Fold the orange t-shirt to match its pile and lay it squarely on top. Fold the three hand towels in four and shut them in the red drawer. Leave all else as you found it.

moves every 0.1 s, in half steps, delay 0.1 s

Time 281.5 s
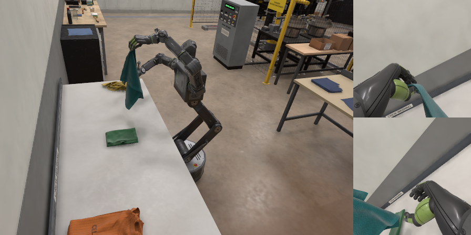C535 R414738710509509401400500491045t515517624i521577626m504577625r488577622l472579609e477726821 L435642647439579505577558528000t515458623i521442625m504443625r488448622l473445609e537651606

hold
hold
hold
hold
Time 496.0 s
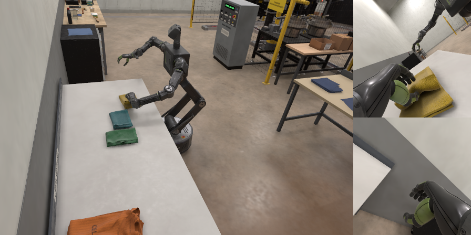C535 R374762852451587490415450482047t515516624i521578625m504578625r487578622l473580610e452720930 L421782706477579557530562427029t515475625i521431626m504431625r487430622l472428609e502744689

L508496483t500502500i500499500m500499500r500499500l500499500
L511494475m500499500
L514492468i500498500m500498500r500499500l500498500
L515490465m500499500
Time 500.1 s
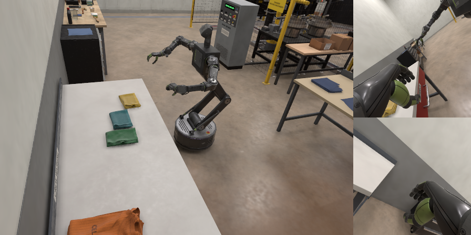C535 R450761879450586489416449482047t515516624i521578625m504578625r487578622l473580610e526720957 L510758712476588540544547423044t515482625i521424626m504424626r488423622l473422609e590730708

hold
hold
hold
L504496500
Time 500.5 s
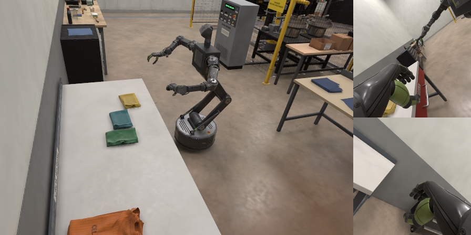C535 R449762879451587490415450482047t515516624i521578625m504578625r487578622l473580610e528720957 L509758712477588541544547423044t515482625i521424626m504424626r488423622l473422609e592730708

hold
hold
hold
hold
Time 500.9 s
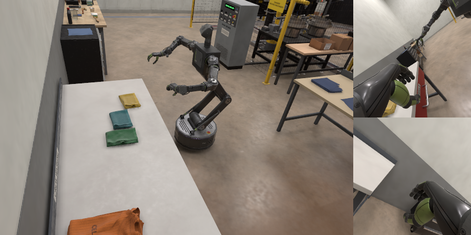C535 R450762879451586490415450482047t515516624i521578625m504578625r487578622l473580610e528720957 L510758712477588541544547423044t515482625i521424626m504424626r488423622l473422609e592730708

L499504507501494502500
L498508514503486503500t500501500l500499500
L495514524504480505500
L491520530507474506500
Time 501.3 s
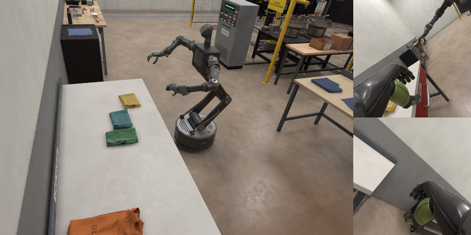C535 R450762879451587490415450482047t515516624i521578625m504578625r487578622l473580610e528720957 L509760713473587540548549427044t515483625i521424626m504424626r488423622l473421609e595731708

L490524533507472506500
L490524533507470506500i500499500m500499500r500499500
L490524533507470506500
L490526533505472507500
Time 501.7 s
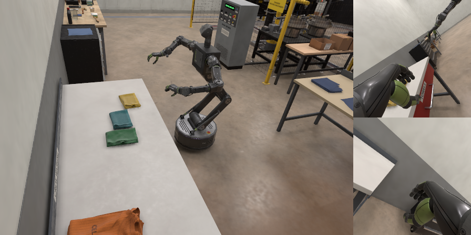C535 R450762879451587490415450482047t515516624i521578625m504578625r487578622l473580610e528720957 L506765720461584537561554441045t515483625i521423626m504423626r488423622l473421609e606732708

L490526533506472508500
L490528533508470508500t500501500l500499500
L490528533506470508500e527518508
L489528533502472510500e525530511
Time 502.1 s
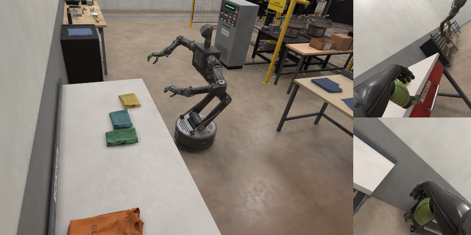C535 R450762879451586490415450482047t515516624i521578625m504578625r487578622l473580610e528720957 L502771727450581531569559458046t515483625i521423626m504423626r488423622l473420609e613732708

L490530533502472510500e519538513
L491532534502472510500m500499500r500499500e519548518
L489534535503472512500
L489532533503472512500
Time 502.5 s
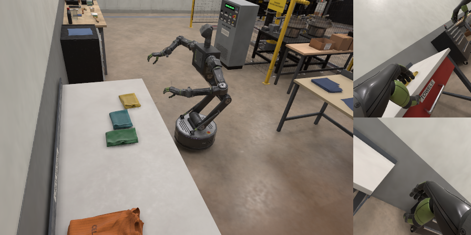C535 R450762879451587490415450482047t515516624i521578625m504578625r487578622l473580610e528720957 L500777733440577522571564471046t515484625i521423626m504423626r488422622l473420609e618740711

L490534533504472509500
L488534532504472509500t500501500i500499500l500499500
L486538532503472512500
L487538530503472512500e502586565
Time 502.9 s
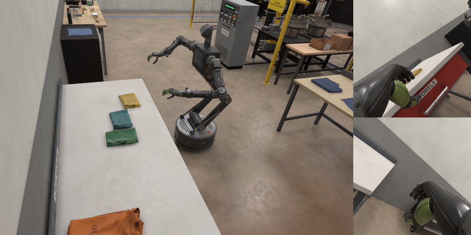C535 R450762879451586490415450482047t515516624i521578625m504578625r487578622l473580610e528720957 L496786740430570509570571490047t515484625i521422626m504422626r488422622l473420609e620755719

L484542529502472510500e498586575
L481542526500472511500
L479546522498470510500
L477548521498472510500
